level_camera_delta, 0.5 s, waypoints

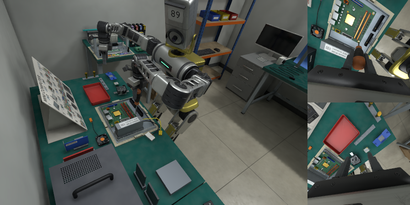R -246 557 1032, 0 100 0, -4 0 100, 52. L -14 586 737, 0 100 0, 69 0 73, 29. Base. Camera 777, 8 64 76, 99 -13 0

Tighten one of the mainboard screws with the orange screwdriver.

R500500500 L500503500500629500490 B500500500
